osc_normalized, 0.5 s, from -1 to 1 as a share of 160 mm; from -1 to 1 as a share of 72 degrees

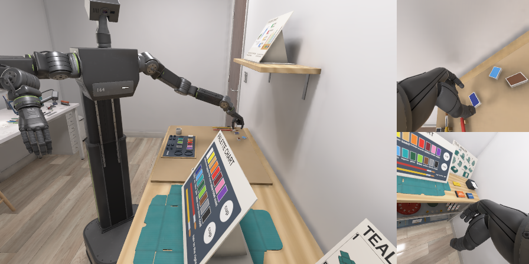R 462 -339 278, 0 0 -100, 100 2 0, 47, tips 13 9 104, 18 69 105, 3 69 105, -11 69 102, -23 71 92. L 291 746 59, 0 0 -100, -50 -87 0, 29, tips 13 -10 105, 12 -68 105, 5 -37 62, -9 -34 55, -18 -33 50. Base. Camera 1198 -380 563, -71 61 -36, 64 77 3

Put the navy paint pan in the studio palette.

[0.000, 0.000, 0.000, 0.000, 0.000, 0.000, -0.15, 0.000, 0.000, 0.000, 0.000, 0.000, 0.000, 0.000, 0.000, 0.000, 0.000, 0.000, 0.000, 0.000, 0.000, 0.000, 0.004, -0.004, -0.136, 0.007, -0.003, -0.007, 0.59, 0.001, -0.041, 0.000, 0.000, 0.039, 0.000, 0.000, 0.000, 0.000, 0.000, 0.000, 0.000, 0.000, 0.000, 0.000, 0.000, 0.000, 0.000]
